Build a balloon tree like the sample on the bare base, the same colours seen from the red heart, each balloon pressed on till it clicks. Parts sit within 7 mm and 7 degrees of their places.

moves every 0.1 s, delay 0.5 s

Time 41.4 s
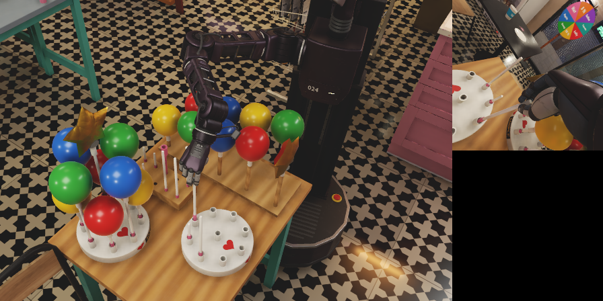C547 R490734440485599496468492406001t513531604i520544605m506546605r492535551l482533547e489690530

R501508503
R501507502
R501504501
hold
hold
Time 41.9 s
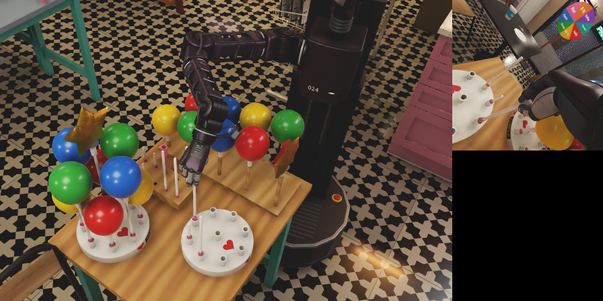C547 R490735440485599496468491406001t513531604i520544605m506546605r492535551l482533547e489690530

Rt500502500
Rt500501500i500499500m500499500
Rt500499500i500501500m500501500
Rt500497500i500504500m500504500
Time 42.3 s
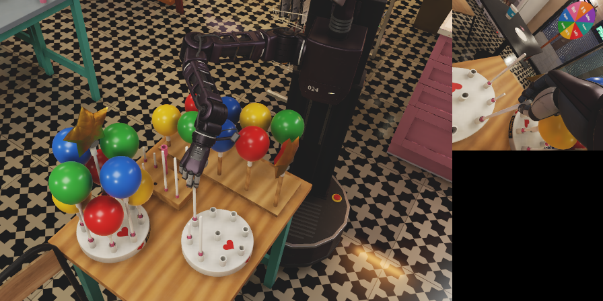C547 R490738440485599496468491406001t513531604i520544605m506546605r492535551l482533547e488692531

Rt500495500i500506500m500506500
Rt500494500i500509500m500506500r500500502l500500501
Rt500497500r500499503
Rl500499502
Rr500499502l500499502
